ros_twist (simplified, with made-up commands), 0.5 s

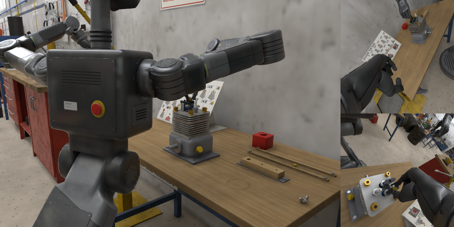R 428 -129 1005, 0 0 -100, -21 98 0, 1, tips 15 36 124, 16 60 126, 6 44 67, -10 40 59, -21 40 53. L 412 362 1113, 0 0 -100, -50 87 1, 12, tips 17 -28 106, 17 -67 108, 6 -43 74, -10 -40 66, -21 -39 59. Base. Camera -688 -572 1233, 87 42 -24, 43 -90 -1

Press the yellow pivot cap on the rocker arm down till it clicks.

right_twist: {linear: {x: -0.001, y: 0.000, z: 0.002}, angular: {x: 0.00, y: 0.00, z: 0.00}}
right_gripper: {position: 0.000}
right_thumb: {thumb_x: 0.000, thumb_y: -0.005, thumb_z: 0.002}
right_index: {index_x: -0.001, index_y: 0.005, index_z: 0.001}
right_middle: {middle_x: 0.000, middle_y: 0.002, middle_z: -0.001}
right_ring: {ring_x: 0.000, ring_y: 0.004, ring_z: 0.000}
right_little: {little_x: -0.001, little_y: 0.002, little_z: 0.001}
left_twist: {linear: {x: -0.001, y: 0.000, z: 0.000}, angular: {x: 0.00, y: 0.00, z: 0.00}}
left_gripper: {position: 0.012}
left_thumb: {thumb_x: 0.000, thumb_y: 0.000, thumb_z: 0.000}
left_index: {index_x: 0.000, index_y: 0.000, index_z: 0.000}
left_middle: {middle_x: 0.000, middle_y: 0.000, middle_z: 0.000}
left_ring: {ring_x: 0.000, ring_y: 0.000, ring_z: 0.000}
left_little: {little_x: 0.000, little_y: 0.000, little_z: 0.000}
cmd_vel: {linear: {x: 0.000, y: 0.000}, angular: {z: 0.000}}
